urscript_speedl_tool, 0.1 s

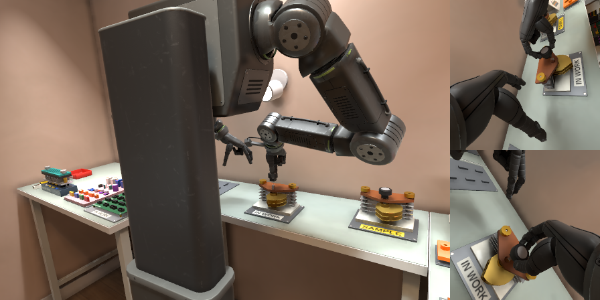R 147 286 912, 1 100 -1, 25 0 97, 27, tips 12 20 104, 20 60 105, 6 59 105, -8 35 47, -18 35 43. L 28 261 1005, 0 100 1, -100 1 -6, 81, tips 13 10 103, 20 -89 104, 5 -90 105, -8 -34 56, -18 -33 50. Base. Camera 425, -2 20 98, 100 8 0

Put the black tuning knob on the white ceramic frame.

speedl(in_tool([0.001, -0.001, 0.041, 0.00, 0.00, 0.00]), a=5) # right
rq_move(217) # right
set_thumb([0.000, 0.000, 0.000]) # right
set_index([0.000, 0.000, 0.000]) # right
set_middle([0.000, 0.000, 0.000]) # right
set_ring([0.000, 0.000, 0.000]) # right
set_little([0.000, 0.000, 0.000]) # right
speedl(in_tool([0.000, 0.000, 0.000, 0.00, 0.00, 0.00]), a=5) # left
rq_move(0) # left
set_thumb([0.000, 0.000, 0.000]) # left
set_index([0.000, 0.000, 0.000]) # left
set_middle([0.000, 0.000, 0.000]) # left
set_ring([0.000, 0.000, 0.000]) # left
set_little([0.000, 0.000, 0.000]) # left
set_base([0.000, 0.000, 0.00])
